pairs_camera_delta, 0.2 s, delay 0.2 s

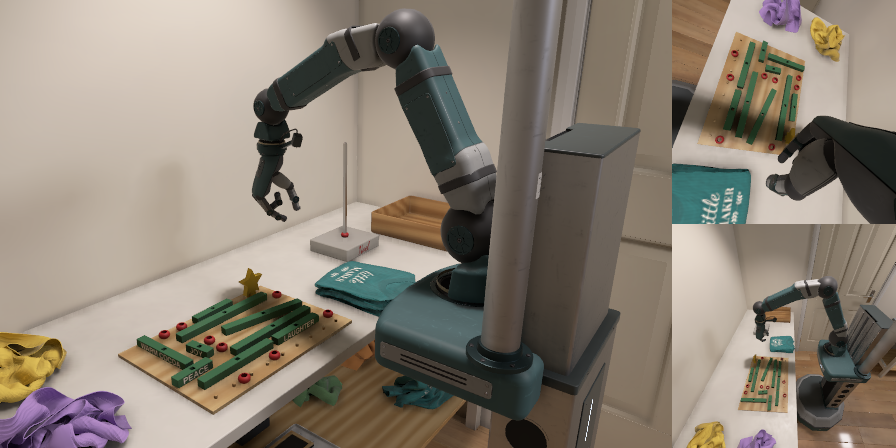R -108 -29 1254, 53 69 50, -77 64 -6, 11, tips 15 28 124, 15 65 126, 7 44 74. Base. Camera 1371, 0 -94 -33

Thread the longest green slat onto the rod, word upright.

position x=-41 y=+57 z=+0 rotation rx=-10.5 ry=-29.1 rz=-20.9 grip=-1 thumb thumb_x=+0 thumb_y=+0 thumb_z=+0 index index_x=+0 index_y=+0 index_z=+0 middle middle_x=+0 middle_y=+0 middle_z=+0 | base forward=+0 left=+0 turn_left=+0.0
